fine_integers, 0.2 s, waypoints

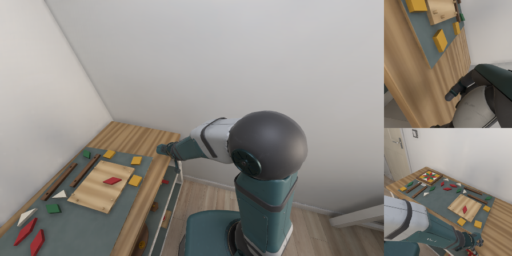R 429 334 78, 54 -10 -84, 18 98 0, 31, tips 15 15 125, 15 78 126, 6 43 74. Base. Camera 18 177 680, 71 4 -71, 6 -100 0
42854,33357,7782,2343,25517,-654,3050,1483,1526,12450,1489,7818,12565,621,4334,7373,0,0,0

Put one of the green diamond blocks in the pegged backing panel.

43056,33327,7685,2367,25511,-687,3094,1490,1446,12450,1494,7850,12562,622,4336,7386,2625,68,560
